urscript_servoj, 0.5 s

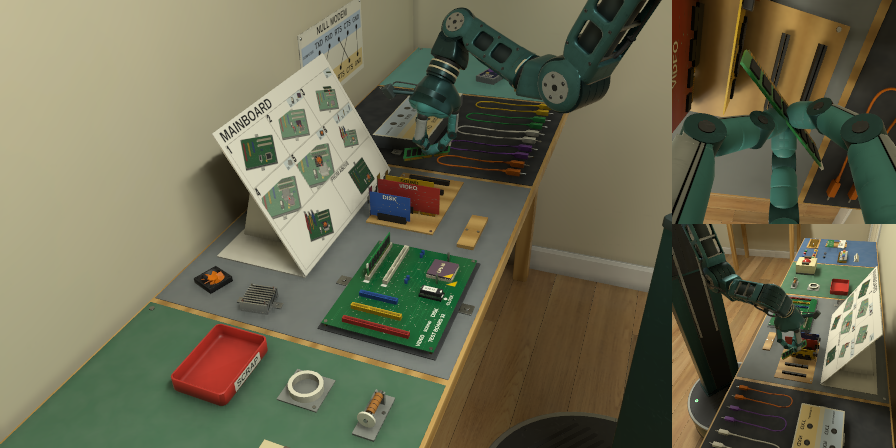R joints -7 18 86 40 -105 81, 482 121 107, 14 3 -99, 40 -92 3, 0, tips 0 -5 149, 9 5 152, -6 3 150. Torso joints 811. Base. Camera -546 805 723, 77 -35 -54, -45 -89 -7
servoj([-0.1219, 0.3087, 1.5066, 0.7050, -1.8332, 1.4105])
rq_move(255)
set_thumb([0.000, -0.005, 0.149])
set_index([0.009, 0.005, 0.152])
set_middle([-0.006, 0.003, 0.150])
set_torso([0.811])
set_base([0.000, 0.000, 0.0000])

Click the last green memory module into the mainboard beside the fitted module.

servoj([-0.3013, 0.0081, 1.9019, 0.4086, -1.9326, 0.5186])
rq_move(161)
set_thumb([0.000, 0.027, 0.120])
set_index([-0.035, -0.020, 0.097])
set_middle([0.035, -0.020, 0.100])
set_base([0.000, 0.000, 0.0003])
